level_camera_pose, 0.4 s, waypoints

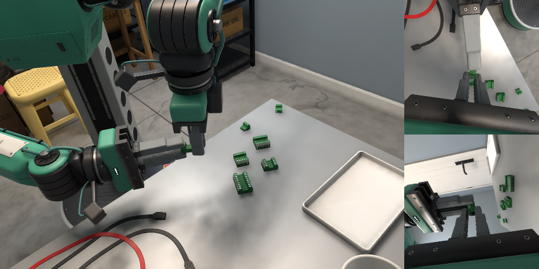R -85 359 393, 98 -1 17, 1 100 1, 14. L -48 353 392, -3 100 1, 9 -1 100, 10. Camera 473, -8 64 76, 99 12 0
R479590348598499517501600501014 L488588348497600501509499600010

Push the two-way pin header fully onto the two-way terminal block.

R479590348598499517500600501029 L488588348497600501509499600000
